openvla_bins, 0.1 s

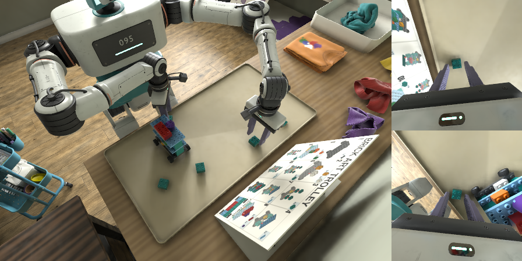R -117 -67 894, 4 54 84, -7 84 -54, 48. L 228 22 818, 4 54 84, -63 -64 44, 48. Base. Camera 761, -5 -54 -84

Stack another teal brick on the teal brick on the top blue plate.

128 129 129 128 128 128 95 128 129 130 128 128 128 96 128 128 128
